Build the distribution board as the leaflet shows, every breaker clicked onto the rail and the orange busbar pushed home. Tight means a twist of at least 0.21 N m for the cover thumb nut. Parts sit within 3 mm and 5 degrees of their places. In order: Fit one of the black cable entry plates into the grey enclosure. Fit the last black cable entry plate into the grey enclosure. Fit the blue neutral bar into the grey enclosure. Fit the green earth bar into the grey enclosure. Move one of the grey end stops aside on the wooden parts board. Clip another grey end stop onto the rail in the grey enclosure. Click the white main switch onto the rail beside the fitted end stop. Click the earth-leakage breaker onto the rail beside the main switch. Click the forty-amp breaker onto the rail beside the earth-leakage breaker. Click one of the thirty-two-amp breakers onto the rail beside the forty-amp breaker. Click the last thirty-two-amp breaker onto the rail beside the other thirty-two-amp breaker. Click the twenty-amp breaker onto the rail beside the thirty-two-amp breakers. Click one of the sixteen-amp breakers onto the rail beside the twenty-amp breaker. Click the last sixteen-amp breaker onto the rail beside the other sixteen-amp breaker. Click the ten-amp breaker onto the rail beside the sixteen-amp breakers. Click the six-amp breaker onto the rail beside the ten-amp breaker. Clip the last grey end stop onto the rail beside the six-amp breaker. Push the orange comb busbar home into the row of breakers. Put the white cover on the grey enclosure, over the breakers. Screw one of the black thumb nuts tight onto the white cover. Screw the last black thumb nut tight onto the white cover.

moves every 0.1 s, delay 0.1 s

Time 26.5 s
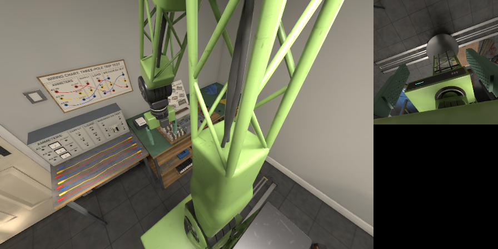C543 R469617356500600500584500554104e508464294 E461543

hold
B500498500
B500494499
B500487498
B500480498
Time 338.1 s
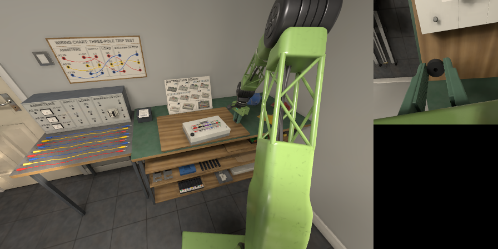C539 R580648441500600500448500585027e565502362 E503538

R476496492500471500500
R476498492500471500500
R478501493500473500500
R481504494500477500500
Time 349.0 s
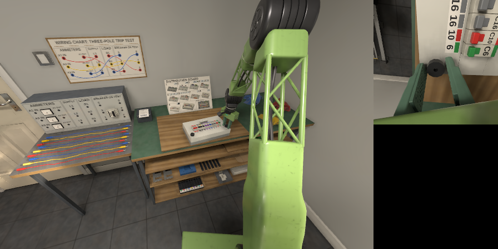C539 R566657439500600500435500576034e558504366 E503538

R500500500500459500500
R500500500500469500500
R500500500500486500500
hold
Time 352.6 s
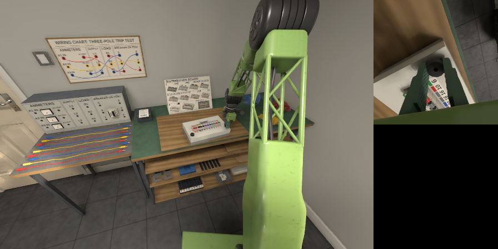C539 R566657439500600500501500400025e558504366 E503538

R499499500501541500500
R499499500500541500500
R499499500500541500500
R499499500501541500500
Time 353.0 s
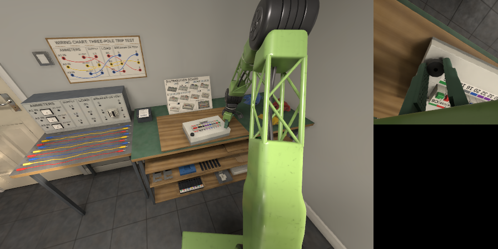C539 R566657439500600499442500419025e558504366 E503538

R499499500501541500500
R499499500500542500500
R499499500500542500500
R500499500500530500500
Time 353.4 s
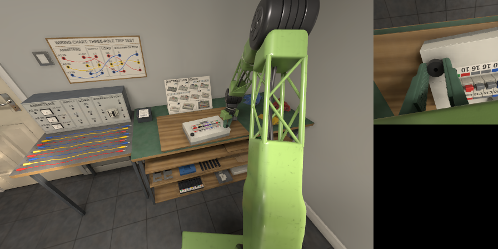C539 R566657439500600500405500468025e558504366 E503538

R500499500500513500500
hold
hold
hold
R499499500500499500510
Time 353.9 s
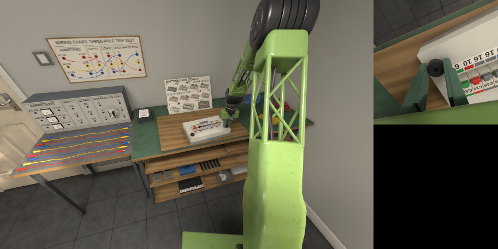C539 R566657439500600500401500487025e558504366 E503538

R499499500500493500509
R500499500500485500500
R500501500500474500500
R500501500500464500500
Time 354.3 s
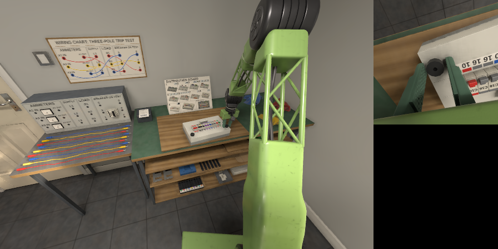C539 R566657439500600500404500472034e558504366 E503538

R500500500500460500500
R500500500500459500500
R500500500500459500500
R500500500500459500500
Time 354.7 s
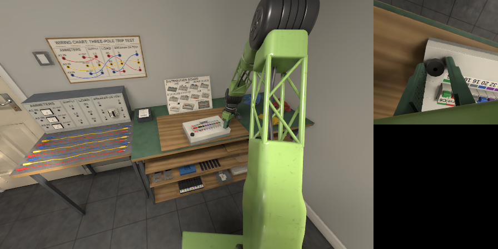C539 R566657439500600500437500422034e558504366 E503538

R500500500500459500500
R500500500500459500500
R500500500500459500500
R500500500500459500500
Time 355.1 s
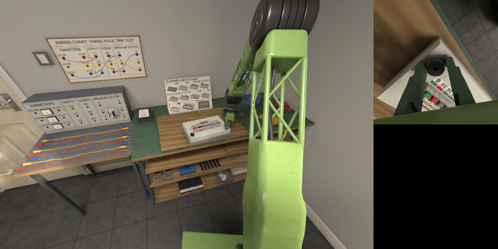C539 R566657439500600500494500400034e558504366 E503538

R500500500500459500500
R500500500500459500500
R500500500500458500500
R500500500500458500500
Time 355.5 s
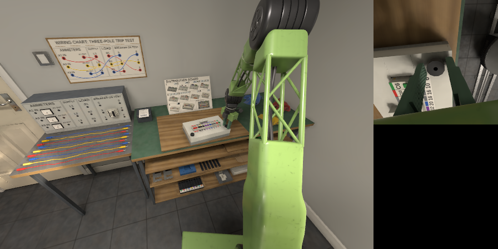C539 R566657439500600500560500420034e558504366 E503538

R500500500500459500500
R500500500500459500500
R500500500500459500500
R500500500500459500500
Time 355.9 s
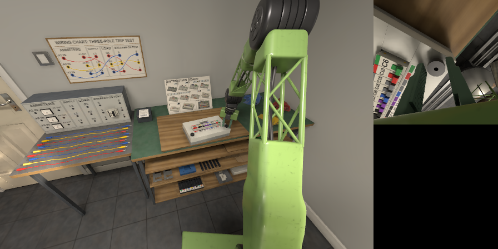C539 R566657439500600500593500463034e558504366 E503538

R500500500500459500500
R500500500500459500500
R501500500500459500500
R501500500500459500500
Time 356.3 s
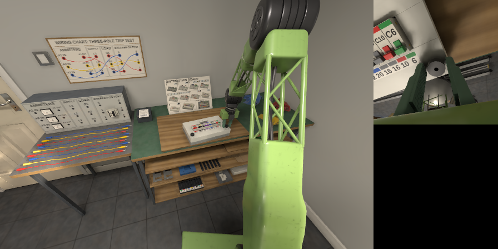C539 R566657439500600500597500524034e558504366 E503538

R500500500500459500500
R499500500500459500500
R500500500500459500500
R500500500500459500500
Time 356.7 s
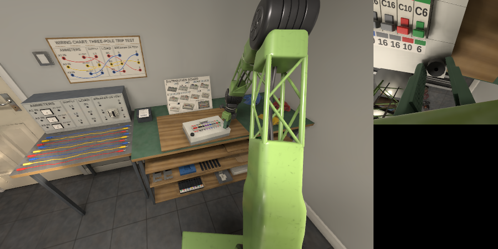C539 R566657439500600500565500576034e558504366 E503538

R500500500500459500500
R500500500500458500500
R500500500500458500500
R500500500500459500500
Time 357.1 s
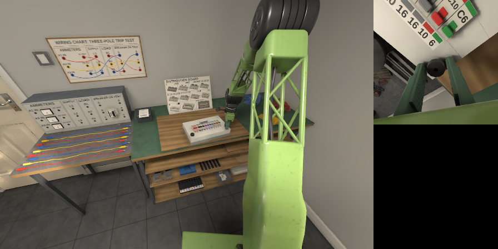C539 R566657439500600500507500600034e558504366 E503538

R500500500500459500500
R500500500500459500500
R500500500501459500500
R500500500501459500500
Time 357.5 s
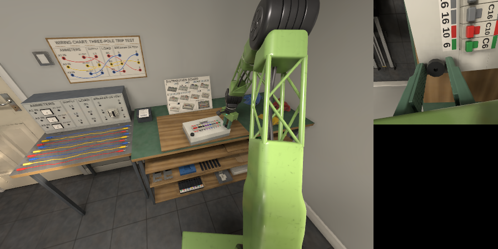C539 R566657439500600500448500585034e558504366 E503538

R500500500500459500500
R500500500500459500500
R500500500500470500500
R500499500500486500500
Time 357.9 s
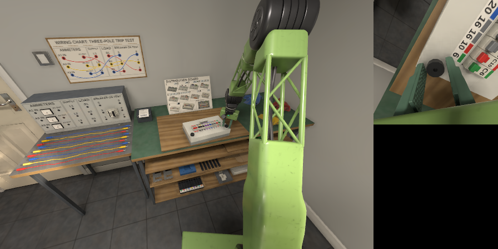C539 R566657439500600500409500541034e558504366 E503538

R500500500
hold
R500500500500501500486
R500500500500505500500
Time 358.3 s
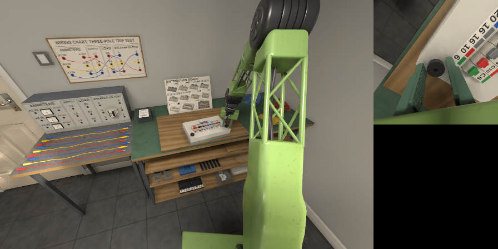C539 R566657439500600500406500535033e558504366 E503538

R500500500500510500500
R500500500500521500500
R500500500500533500500
R500500500500539500500
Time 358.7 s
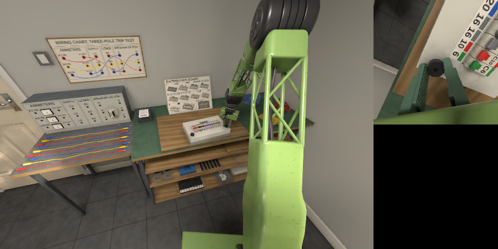C539 R566657439500600500417500556027e558504366 E503538

R500500500500541500490
R500500500500541500500
R500500500500541500500
R500500500500542500500
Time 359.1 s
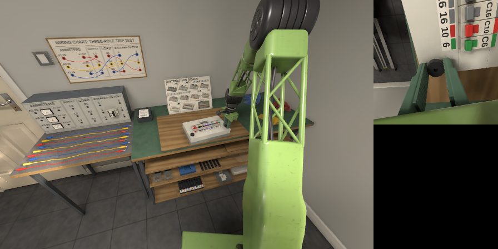C539 R566657439500600500465500594026e558504366 E503538

R500500500500542500500
R500500500500541500500
R500500500500541500500
R500500500500541500500
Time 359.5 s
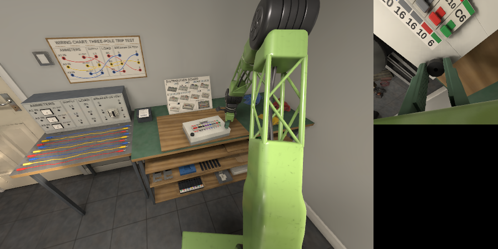C539 R566657439500600500526500596026e558504366 E503538

R500500500500541500500
R500499499500542500500
R500499499500542500500
R500499499500541500500
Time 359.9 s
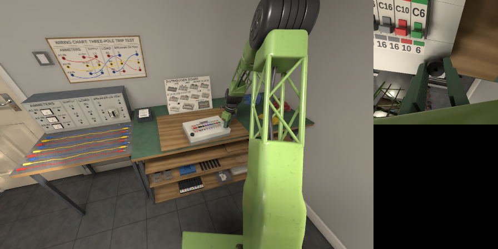C539 R566657439500600500578500563026e558504366 E503538

R500499499500541500500
R500499499500541500500
R500499499500541500500
R500499499500542500500
